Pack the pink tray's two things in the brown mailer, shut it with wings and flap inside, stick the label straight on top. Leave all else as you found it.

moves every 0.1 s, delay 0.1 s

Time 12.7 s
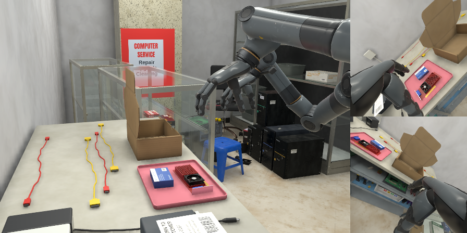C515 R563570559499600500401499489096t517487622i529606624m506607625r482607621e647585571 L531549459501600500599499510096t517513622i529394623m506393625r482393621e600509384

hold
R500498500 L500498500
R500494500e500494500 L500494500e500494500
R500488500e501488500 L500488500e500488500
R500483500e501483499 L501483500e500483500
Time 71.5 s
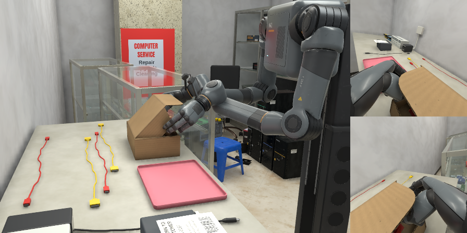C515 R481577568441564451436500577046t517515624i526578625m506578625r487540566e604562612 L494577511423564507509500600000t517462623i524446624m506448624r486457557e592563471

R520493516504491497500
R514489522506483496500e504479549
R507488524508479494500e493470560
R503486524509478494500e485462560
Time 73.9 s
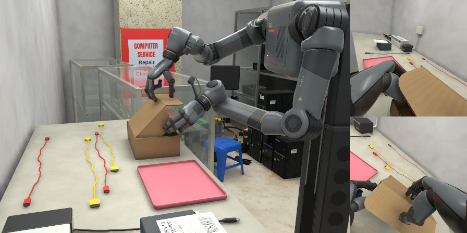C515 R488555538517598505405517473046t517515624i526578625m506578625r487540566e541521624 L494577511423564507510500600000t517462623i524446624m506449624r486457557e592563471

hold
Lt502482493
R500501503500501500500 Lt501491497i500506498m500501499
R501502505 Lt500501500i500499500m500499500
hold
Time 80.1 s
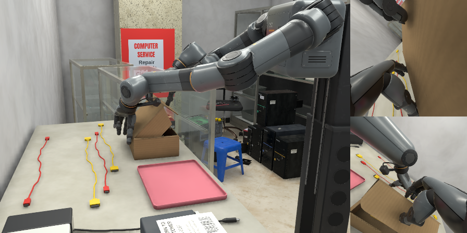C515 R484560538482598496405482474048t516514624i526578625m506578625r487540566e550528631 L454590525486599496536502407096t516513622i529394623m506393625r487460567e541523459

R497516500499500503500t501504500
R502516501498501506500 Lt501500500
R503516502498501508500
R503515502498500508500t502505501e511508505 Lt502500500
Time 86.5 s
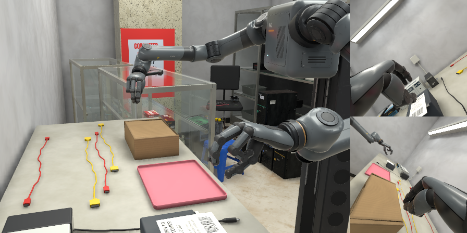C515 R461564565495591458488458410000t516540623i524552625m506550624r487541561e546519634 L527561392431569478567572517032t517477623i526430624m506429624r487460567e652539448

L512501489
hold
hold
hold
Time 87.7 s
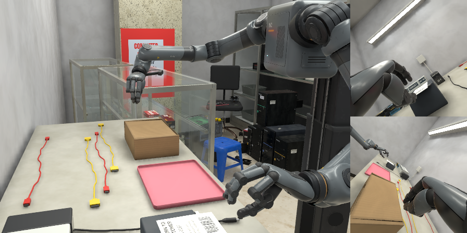C515 R460564565495591458488458410000t516540623i524552625m506550624r487541561e546519634 L531579383419553476551585515032t517477623i526430624m506429624r487460567e639553457

L484508495
L486504496500500500500
L486502496
L487502496
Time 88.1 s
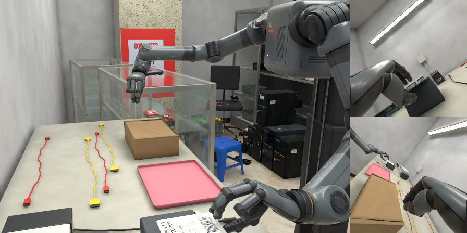C515 R461564565494591458488458410000t516541623i524552625m506550624r487541561e546519634 L524584381416549476547587514032t517477623i526430624m506429624r487460567e630556455

L492501498
hold
hold
hold
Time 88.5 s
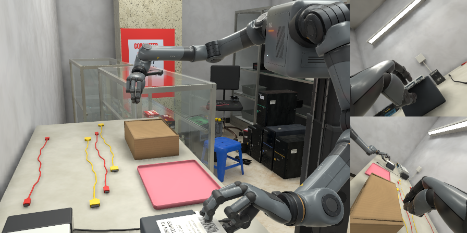C515 R460564565495591458488458410000t516541623i524552625m506550624r487541561e546519634 L520585379416550476548587514032t517477623i526430624m506429624r487460567e627556453

Rt501504499
hold
Lt500495500i500504500m500505500
hold
Rt500503499 Li500504500m500505500
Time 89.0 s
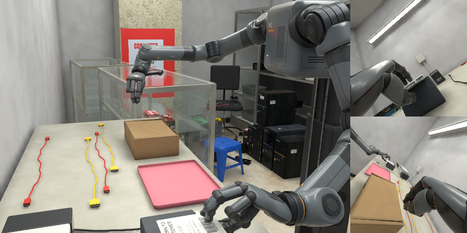C515 R460564565495591458488458410000t517541623i524552625m506550624r487541561e546519634 L520585380417550476548587514027t517475623i525431625m506432625r487460567e627556453

Lt500496500i500505500m500505500
Lm500505500
Lt500497500i500505500m500505500
Lt500497500i500505500m500505500
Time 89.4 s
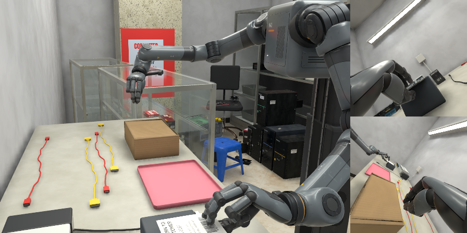C515 R461564565495591458488458410000t516541623i524552625m506550624r487541561e546519634 L520585380417550476548587514017t517471623i525437625m506438625r487460567e627556453

Lt500497500i500505500m500505500
Lt500496500i500505500m500505500
Lt500496500i500505500m500505500
Lt500496500i500505500m500501500
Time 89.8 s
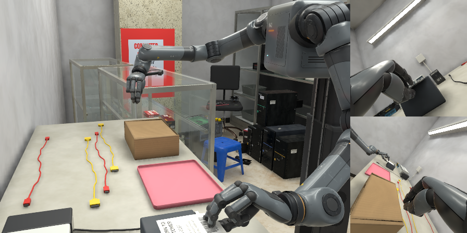C515 R461564565495591458488458410000t516541623i524552625m506550624r487541561e546519634 L520585380417550476548587514008t517467623i524443625m506443625r487460567e627556453

Lt499496500i499505500
Rt501504499 Lt499496500i500501499
Lt500496500i500500499
Lt500495500
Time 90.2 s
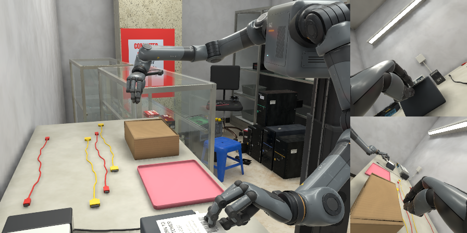C515 R461564565495591458488458410000t517541623i524552625m506550624r487541561e546519634 L520585380417550476548587514004t517464624i524445625m506443625r487460567e627556453

Rt500503499 Lt500496499i500505499m500503499
Lt501492497i499509498m500506497r500500497
Lt501488495i499511497m500508496
L501499499i499509497r500500497
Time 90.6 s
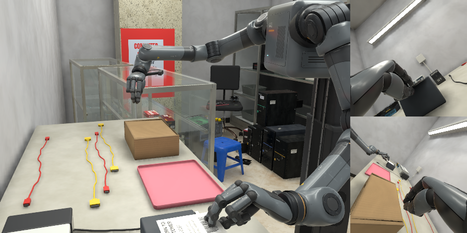C515 R461564565495591458488458410000t516541623i524552625m506550624r487541561e546519634 L520584380416549476547587514000t517462623i524446625m506444625r487460565e627556453

L504497500t501490496r500500497
L507492501r500500497
L510486502i499509497m500505498r500500497
R502499500 L513480502r500500497
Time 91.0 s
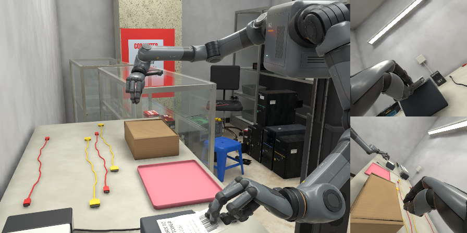C515 R460564565495591458487458410000t516541623i524552625m506550624r487541561e547519634 L521583380416549476548587514000t517460622i524447625m506446623r487460562e628556453

L511474502
L508469502i499507497r500499497
R499500500 L505465502
Rt501504499 L502463507500500499500
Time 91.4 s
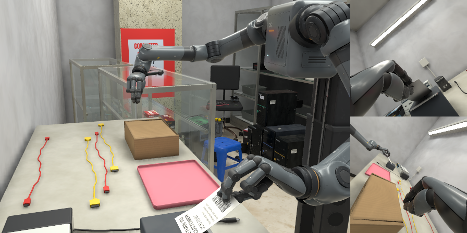C515 R461564565495591458488458410000t516541623i524552625m506550624r487541561e546519634 L526570381417550476548587514000t516460622i524448625m506447624r487459558e636553454

L496463516499500497500t502491497r500499499
L485470528497499494500
Rt500503499 L473483541496499491500
L465492548496499490500
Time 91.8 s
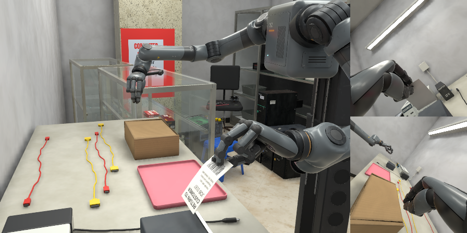C515 R461564565495591458488458410000t517541623i524552625m506550624r487541561e546519634 L522556390421555474554583512000t517460622i524448624m506447624r487458557e643549453

L462496549496498489500
L462496549496498489500
L463496550496499489500e480501481
L464496550496499489500
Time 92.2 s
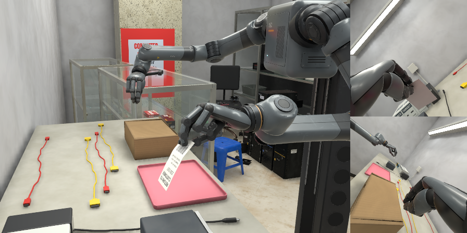C515 R460564565495591458488458410000t516541623i524552625m506550624r487541561e546519634 L505554411431565468566574509000t517460622i524448624m506447624r487458557e639551452

L465496550496499489500
L467497551496499490500
L470498553497500492500
L475498556498500495500
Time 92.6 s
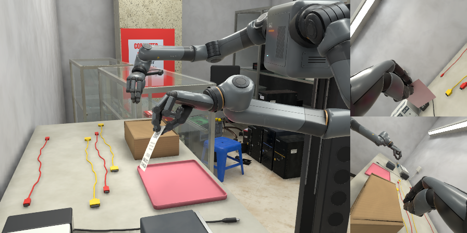C515 R461564565495591458488458410000t516541623i524552625m506550624r487541561e546519634 L490554433443573463577564507000t517460622i524448624m506447624r487458557e624553444

L480499558499500497500e464514517
L484499559500500499500e469513522
L488500559502500502500e476513528
L492501561503501504500e484512531
